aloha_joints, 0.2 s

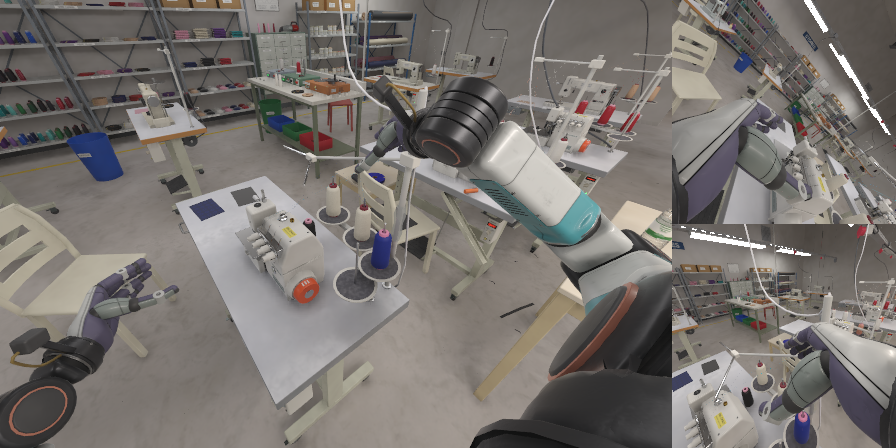R joints 0 62 24 143 30 -93 100, 434 -394 1271, 68 16 -71, 43 -88 21, 88, tips 15 -3 122, 21 100 120, 4 100 123, -12 100 120, -28 99 100. L joints 11 16 -17 106 52 -30 59, 555 22 1094, 27 -96 -9, -96 -27 4, 93, tips 15 10 122, 21 -103 119, 4 -105 123, -13 -106 119, -28 -101 98. Torso joints 546. Camera 99 -53 1468, 62 -48 -62, -61 -79 0
[0.190, 0.285, -0.302, 1.842, 0.904, -0.517, 1.023, 1.00, 0.015, 0.010, 0.122, 0.021, -0.103, 0.119, 0.004, -0.105, 0.123, -0.013, -0.106, 0.119, -0.028, -0.101, 0.098, -0.001, 1.084, 0.413, 2.493, 0.528, -1.618, 1.739, 0.94, 0.015, -0.003, 0.122, 0.021, 0.100, 0.120, 0.004, 0.100, 0.123, -0.012, 0.100, 0.120, -0.028, 0.099, 0.100, 0.546]

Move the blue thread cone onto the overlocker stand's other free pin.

[0.190, 0.284, -0.302, 1.843, 0.903, -0.517, 1.023, 1.00, 0.015, 0.010, 0.122, 0.021, -0.103, 0.119, 0.004, -0.105, 0.123, -0.013, -0.106, 0.119, -0.028, -0.101, 0.098, -0.085, 1.074, 0.443, 2.488, 0.522, -1.514, 1.596, 0.94, 0.015, -0.005, 0.122, 0.021, 0.099, 0.121, 0.004, 0.098, 0.123, -0.013, 0.099, 0.120, -0.028, 0.098, 0.100, 0.546]
